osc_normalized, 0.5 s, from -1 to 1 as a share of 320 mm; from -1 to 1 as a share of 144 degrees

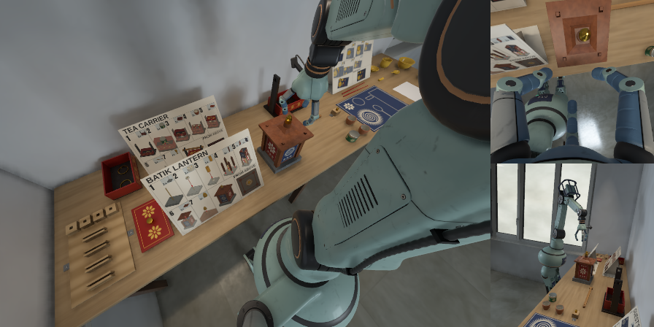R 309 -211 1177, 12 -9 -99, -62 -78 -1, 70, tips 0 -43 146, 37 21 147, -37 22 147. Base. Head -32 57. Camera 28 173 1550, 46 -29 -84, -53 -85 0

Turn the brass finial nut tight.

done
